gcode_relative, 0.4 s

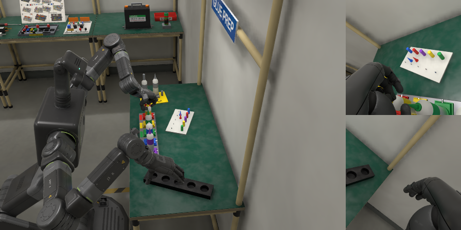R 450 -369 1022, 0 0 -100, 100 9 0, 96, tips 15 -12 123, 21 106 124, 4 106 125, -13 107 122, -28 104 102. L 419 221 923, -1 8 -100, -80 -59 -4, 11, tips 17 -29 107, 17 -65 108, 6 -44 74, -10 -40 66, -22 -40 59. Base. Camera 401 -1154 1898, 8 80 -60, 99 -10 0

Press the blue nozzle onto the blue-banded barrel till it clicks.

T1 G91 G1 X-0.3 Y0.3 Z0.3
T2 G91 G1 X69.1 Y54.9 Z3.0 A-1.6 B-0.5 C5.7 S10.3
T2 M100 (little) 0.9 1.0 0.6
